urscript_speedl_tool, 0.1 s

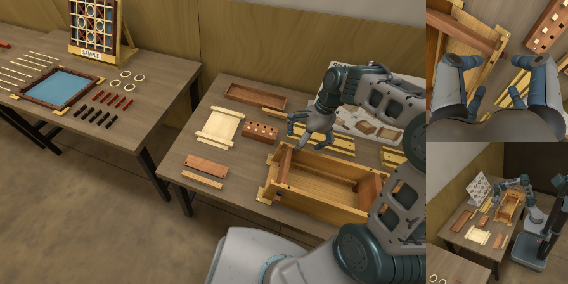R 341 567 425, 0 100 1, 62 -1 79, 83, tips 0 -51 157, 51 0 157, 0 51 157, -52 0 158. Base. Head 22 54. Camera 1544, 0 81 59, 100 0 0

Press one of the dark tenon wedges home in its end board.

speedl(in_tool([-0.043, 0.009, -0.005, 0.06, -0.03, -0.72]), a=5)
rq_move(122)
set_thumb([0.000, 0.000, 0.000])
set_index([0.000, 0.000, 0.000])
set_middle([0.000, 0.000, 0.000])
set_ring([0.000, 0.000, 0.000])
set_base([0.000, 0.000, 0.00])
set_head([0.00, 0.00])
